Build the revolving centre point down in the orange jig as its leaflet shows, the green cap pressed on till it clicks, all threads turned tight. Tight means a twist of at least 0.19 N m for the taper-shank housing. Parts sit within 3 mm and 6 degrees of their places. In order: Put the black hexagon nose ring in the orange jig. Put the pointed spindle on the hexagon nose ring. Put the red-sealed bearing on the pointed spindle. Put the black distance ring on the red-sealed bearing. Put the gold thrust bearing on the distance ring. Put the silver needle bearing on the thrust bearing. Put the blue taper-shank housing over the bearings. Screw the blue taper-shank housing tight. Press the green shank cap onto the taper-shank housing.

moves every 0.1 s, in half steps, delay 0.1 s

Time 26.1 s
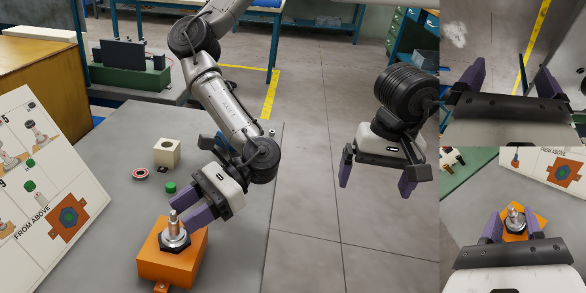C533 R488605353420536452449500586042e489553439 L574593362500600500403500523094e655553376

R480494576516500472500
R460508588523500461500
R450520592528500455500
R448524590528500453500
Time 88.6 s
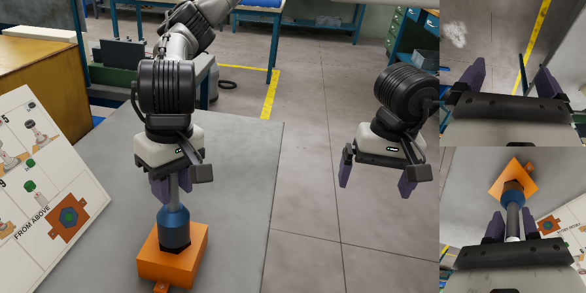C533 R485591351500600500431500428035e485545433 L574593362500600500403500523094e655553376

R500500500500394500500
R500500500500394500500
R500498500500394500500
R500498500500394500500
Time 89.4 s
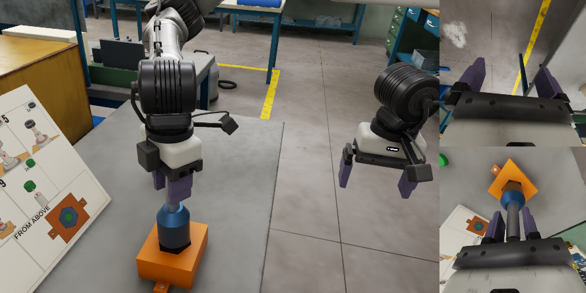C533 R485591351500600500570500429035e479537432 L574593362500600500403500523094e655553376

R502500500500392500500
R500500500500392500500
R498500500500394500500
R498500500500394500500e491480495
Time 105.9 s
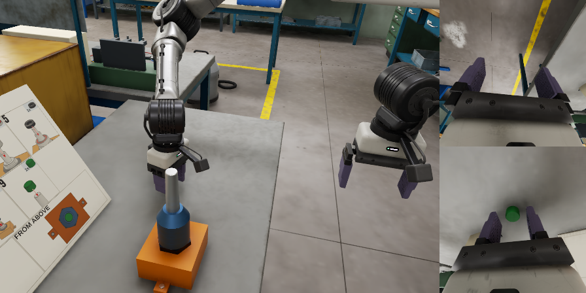C533 R477629402500600500452500412049e475548475 L574593362500600500403500523094e655553376

hold
R500502500500500500460
R500500500500500500462
hold
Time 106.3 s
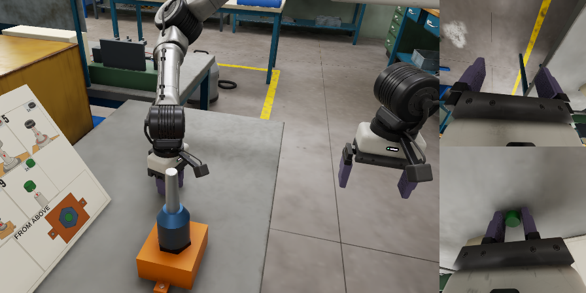C533 R477632402500600500452500412033e476549475 L574593362500600500403500523094e655553376

hold
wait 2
R500492500
R500480498500498500500
R501452494500494500500
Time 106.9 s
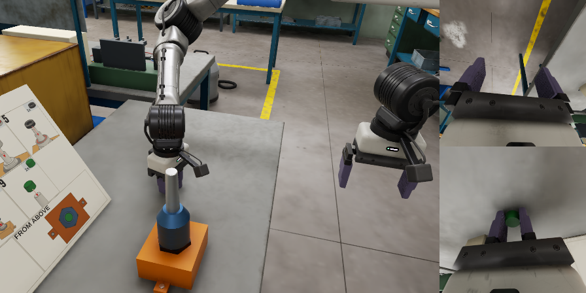C533 R477632402500600500452500412025e476549475 L574593362500600500403500523094e655553376

R502424488500486500500
R501404476500472500500
R505398462500458500500
R509398449500452500500
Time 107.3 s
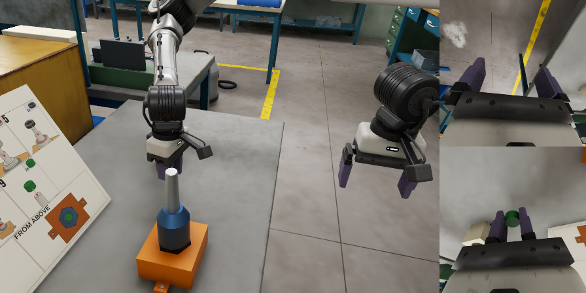C533 R477617399500600500462500408025e472542476 L574593362500600500403500523094e655553376

R510402441500452500500
R511406433502452500500
R513412429502452498500e496484435
R514416421500452498500
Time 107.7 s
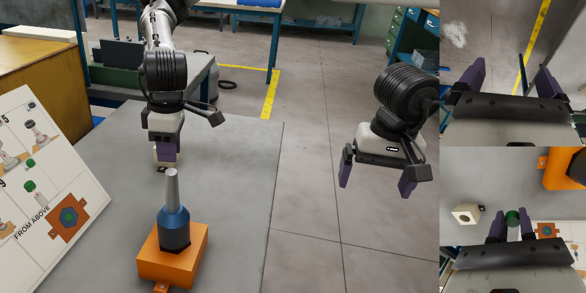C533 R479597387500600500496500400025e468537467 L574593362500600500403500523094e655553376

R513420417500454500500
R516428411500454500500
R516438407500454500500
R514456409500460500500
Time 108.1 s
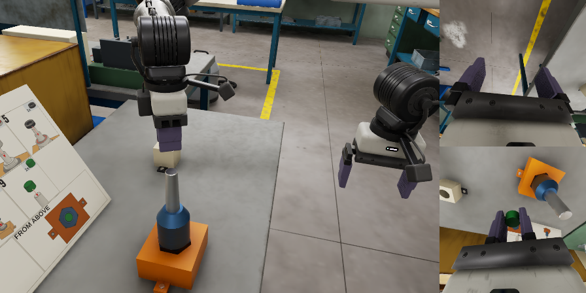C533 R482580370501600500530500405025e470535451 L574593362500600500403500523094e654553376

R513474417500468500500
R510496439500480500500
R507508463
R502510482498498502500
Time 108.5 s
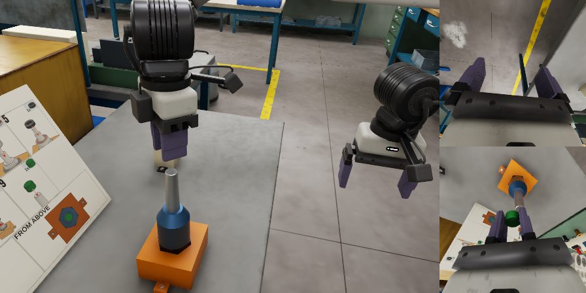C533 R485573354501600501551500414025e476534434 L574593362500600500403500523094e654553376

R501506492
hold
hold
hold
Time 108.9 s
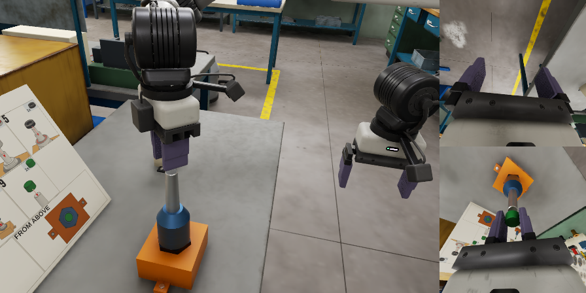C533 R485575351500600500552500415025e477534432 L574593362500600500403500523094e655553376

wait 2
R500504500
R500508500
R500514500
R500520500
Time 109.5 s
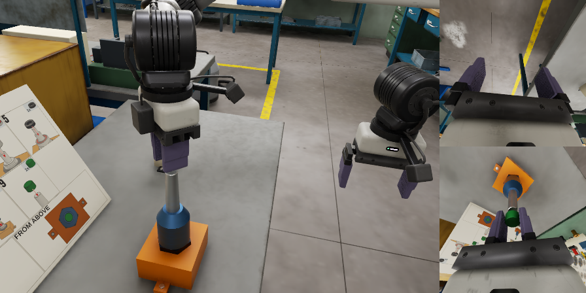C533 R485576351500600500552500415025e477534432 L574593362500600500403500523094e655553376

R500526500
R500526500
R500524500
R500522500
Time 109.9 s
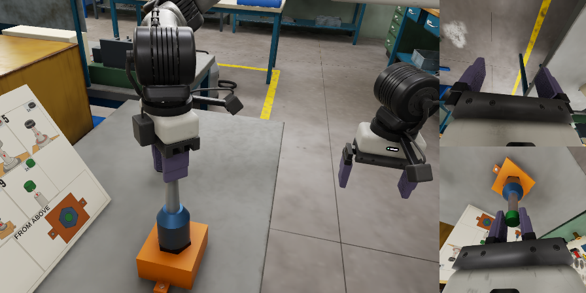C533 R485581351500600500552500415025e478536432 L574593362500600500403500523094e655553376

R500518500
R500516500
R500518500
hold
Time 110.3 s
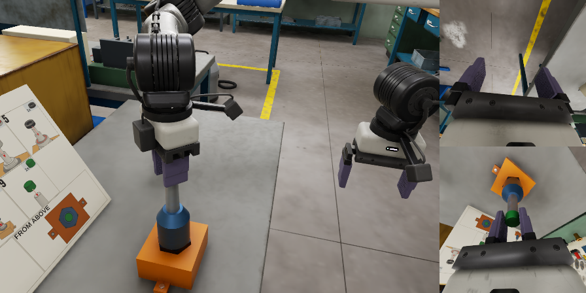C533 R485583351501600500552500415025e479537432 L574593362500600500403500523094e655553376

R500518502
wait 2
R500512502
R500504502
R500498500
R500494500
hold
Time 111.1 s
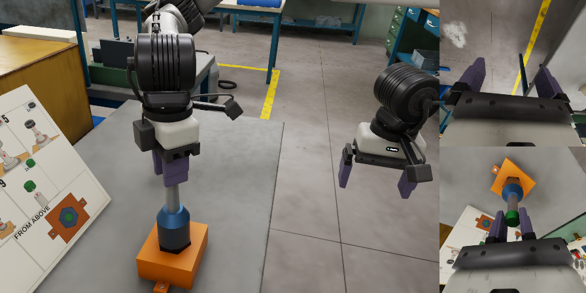C533 R485583351500600500552500415025e479537432 L574593362500600500403500523094e655553376

hold
R498494500500500500516
hold
hold
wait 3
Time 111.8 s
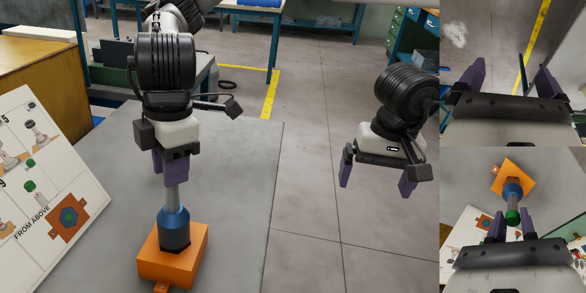C533 R485582351500600500552500415033e479537432 L574593362500600500403500523094e655553376

hold
hold
hold
hold
R502494500
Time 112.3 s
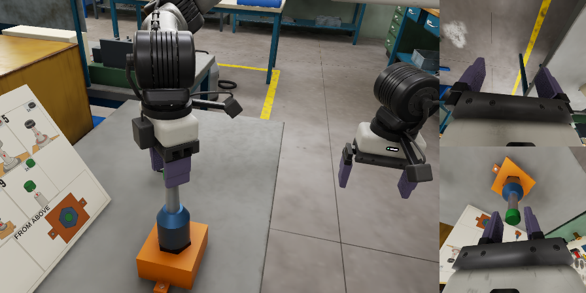C533 R485582351500600500552500415041e479537432 L574593362500600500403500523094e655553376

R502488500
R501472504
R505456511
R518442535e472480527
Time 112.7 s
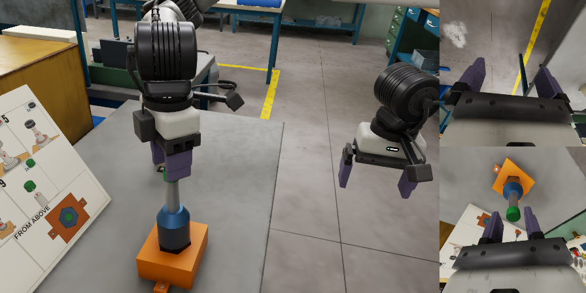C533 R486578351500600500552500415041e478536432 L574593362500600500403500523094e655553376

R532438561
R544444584
R547456591502500498500
R545474587
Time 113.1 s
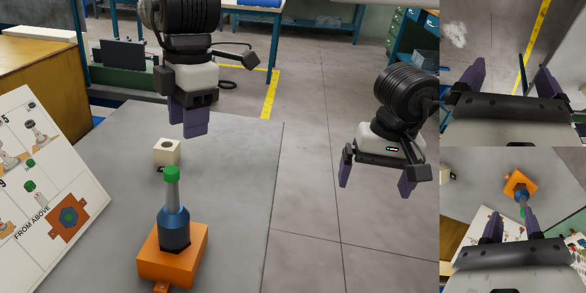C533 R493566365500600499552500415041e472532441 L574593362500600500403500523094e655553376

R539488574
R529500554
R518506533
R508508515
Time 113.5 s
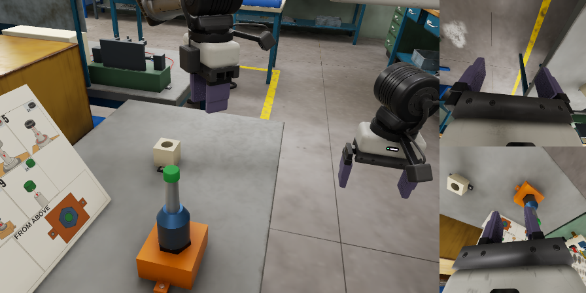C533 R500563378500600500552500415041e468531451 L574593362500600500403500523094e655553376

R503506506
hold
hold
hold
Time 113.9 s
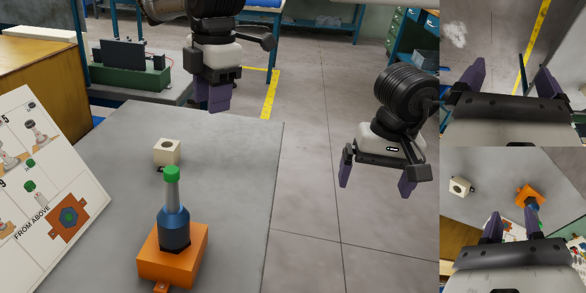C533 R500564379500600500552500415041e467531453 L574593362500600500403500523094e655553376

hold
hold
hold
hold
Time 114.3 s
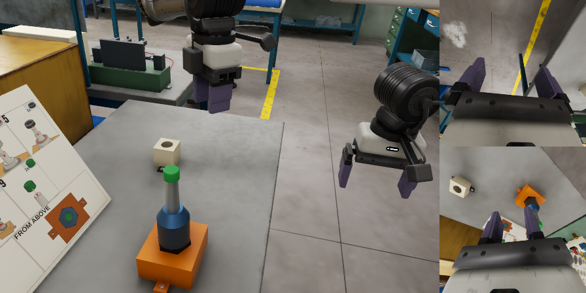C533 R500564379501600500552500415041e467531453 L574593362500600500403500523094e655553376

hold
hold
hold
hold
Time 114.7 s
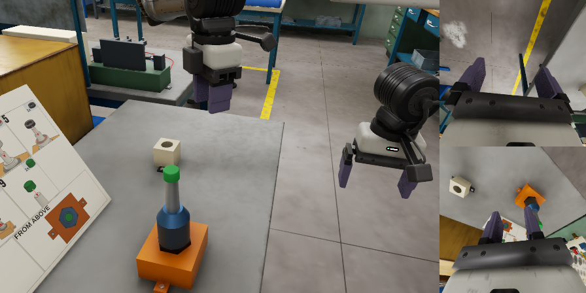C533 R500564379501600500552500415041e467531453 L574593362500600500403500523094e655553376

done
